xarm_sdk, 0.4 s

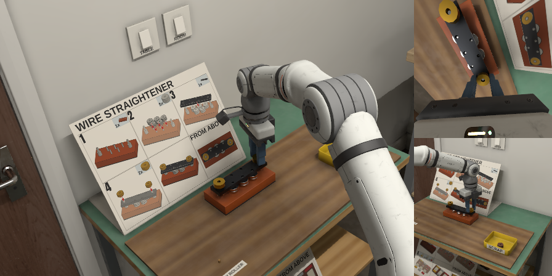R 548 -464 85, 0 0 -100, 76 -65 0, 29. Camera 147 405 825, 44 -69 -57, -88 -47 -10
arm.set_servo_cartesian([548.1, -464.4, 84.8, 179.9, -0.1, 49.6])
arm.set_gripper_position(223)

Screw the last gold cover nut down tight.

arm.set_servo_cartesian([547.2, -464.8, 84.6, 179.9, -0.2, 23.6])
arm.set_gripper_position(0)
